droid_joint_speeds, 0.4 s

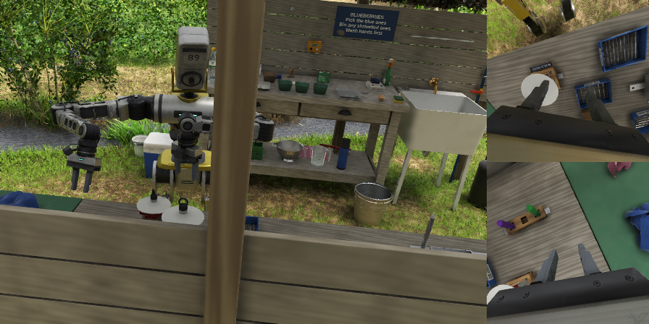R joints 76 77 -72 116 -111 83 60, 451 -371 193, 38 -14 -91, -34 -94 0, 40. L joints 97 17 -84 101 -82 96 -133, 387 8 235, 0 0 -100, 60 80 0, 70. Torso joints 418. Base. Camera 1856 70 1012, -89 9 -44, 7 99 8

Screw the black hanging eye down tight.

done
